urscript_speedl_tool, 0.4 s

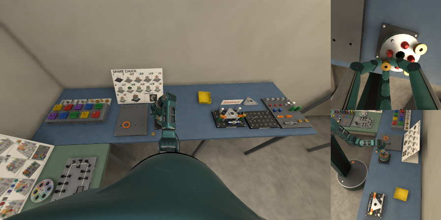R -47 721 444, 0 100 0, 98 0 -22, 23, tips 0 -20 153, 17 10 153, -17 10 153. Base. Head 8 54. Camera 836, 0 81 58, 100 0 0

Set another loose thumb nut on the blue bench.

speedl(in_tool([-0.006, 0.015, -0.045, 0.00, 0.00, 0.02]), a=5)
rq_move(248)
set_thumb([0.000, 0.036, -0.016])
set_index([-0.034, -0.020, -0.022])
set_middle([0.034, -0.020, -0.022])
set_base([0.000, 0.000, 0.000])
set_head([0.00, 0.00])
